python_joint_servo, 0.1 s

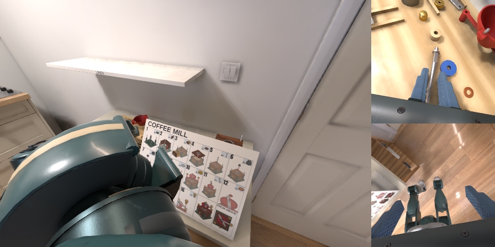R joints 136 36 -104 99 -52 98 -119, 391 -143 418, 0 0 -100, 0 -100 0, 110. L joints 121 132 -130 89 -151 53 72, 129 781 34, 5 67 -74, 100 -7 1, 18. Torso joints 412. Base. Head 57 34. Camera 77 74 558, 45 69 -56, 84 -54 0
right.servo_j([2.372, 0.625, -1.820, 1.733, -0.904, 1.710, -2.069])
right.gripper.move(0.110)
left.servo_j([2.106, 2.305, -2.269, 1.551, -2.644, 0.933, 1.251])
left.gripper.move(0.018)
torso.move(0.412)
base.move(0.000, 0.000, 0.000)
head.move(0.998, 0.599)

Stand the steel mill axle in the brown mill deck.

left.servo_j([2.121, 2.306, -2.298, 1.535, -2.659, 0.916, 1.263])
